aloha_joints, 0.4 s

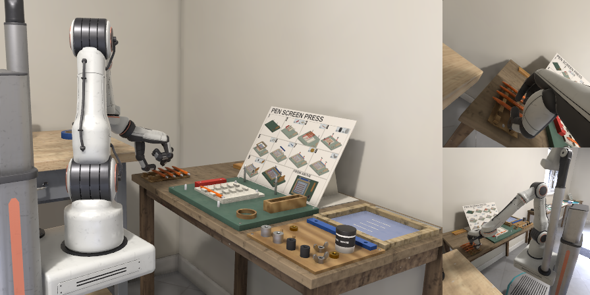R joints -57 4 127 -88 58 100, 477 325 30, 28 -6 -96, 95 -12 28, 6, tips 24 47 155, 25 87 157, 9 62 106, -14 57 94, -30 56 84. Torso joints 351. Base. Camera -464 -1100 455, 64 74 -20, 76 -65 3
[-0.996, 0.064, 2.223, -1.539, 1.018, 1.737, 0.05, 0.024, 0.047, 0.155, 0.025, 0.087, 0.157, 0.009, 0.062, 0.106, -0.014, 0.057, 0.094, -0.030, 0.056, 0.084, 0.351, 0.000, 0.000, 0.000]

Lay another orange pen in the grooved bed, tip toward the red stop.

[-0.992, 0.073, 2.240, -1.558, 0.996, 1.785, 0.05, 0.024, 0.047, 0.155, 0.025, 0.086, 0.156, 0.009, 0.062, 0.106, -0.014, 0.057, 0.094, -0.031, 0.056, 0.085, 0.351, 0.000, 0.000, 0.000]
